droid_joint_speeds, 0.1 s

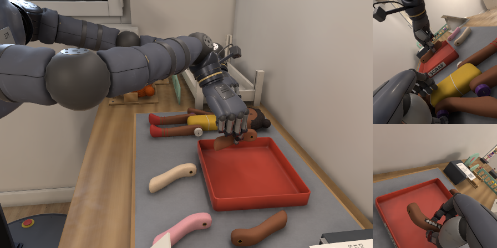R joints 89 15 -91 70 53 -97 111, 674 -113 864, 8 6 -99, 57 -82 0, 5, tips 15 32 124, 16 60 125, 7 44 65, -10 42 58, -22 41 52. L joints 70 26 -64 47 121 -67 -78, 676 114 821, 8 -36 -93, -13 92 -37, 55, tips 15 -12 124, 21 -82 125, 4 -82 125, -12 -83 122, -27 -85 109. Torso joints 569. Base. Camera 551 -732 1217, 2 89 -46, 100 -1 2

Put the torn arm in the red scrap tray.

[0.00, 0.05, 0.01, 0.01, -0.01, 0.02, -0.03, 1.00, 0.000, 0.000, 0.000, 0.000, 0.000, 0.000, 0.000, 0.000, 0.000, 0.000, 0.000, 0.000, 0.000, 0.000, 0.000, 0.00, 0.00, 0.00, 0.01, 0.00, 0.00, 0.00, 0.44, 0.000, 0.000, 0.000, 0.000, 0.000, 0.000, 0.000, 0.000, 0.000, 0.000, 0.000, 0.000, 0.000, 0.000, 0.000, 0.000, 0.000, 0.000, 0.00]
